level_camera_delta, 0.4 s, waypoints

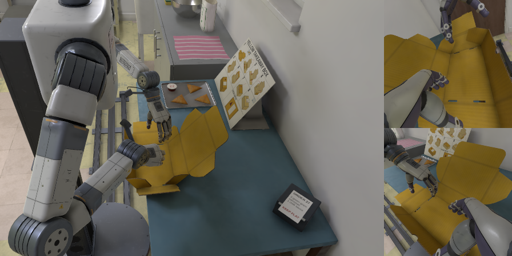R -112 837 762, -38 83 41, 85 13 51, 96, tips 15 -12 123, 21 106 124, 4 106 125, -13 107 122, -27 101 104. L -85 897 956, -9 99 -9, -62 2 79, 84, tips 15 3 125, 21 -97 125, 4 -96 125, -13 -97 121, -27 -96 107. Base. Camera 1761, 5 67 74, 100 -8 0

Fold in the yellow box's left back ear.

R453542553453509480500t501500500i500499500r500499500l499503498 L506496556491443507499t500500500m501501500r500500500l499498499 B500500500
